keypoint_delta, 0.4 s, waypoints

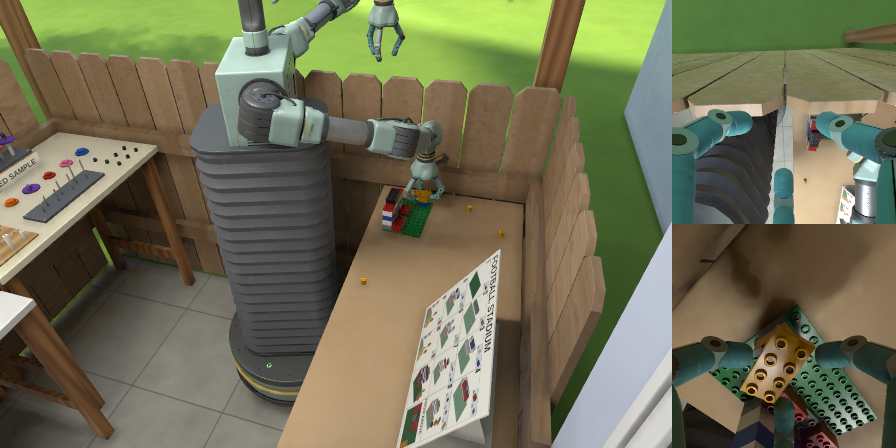R 253 964 1301, 0 100 0, 2 0 -100, 54, tips 0 -35 136, 30 18 136, -30 18 136. L 125 537 1507, -1 100 0, 98 1 18, 60, tips 0 38 146, 33 -19 147, -33 -19 147. Base. Camera 1014, -3 64 77, 100 5 0

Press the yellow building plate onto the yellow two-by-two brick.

R500500500500500488500500512t500505497i494496497m505497497 L500500500504500501496500499t500499500i500500499m500500500 B500500500
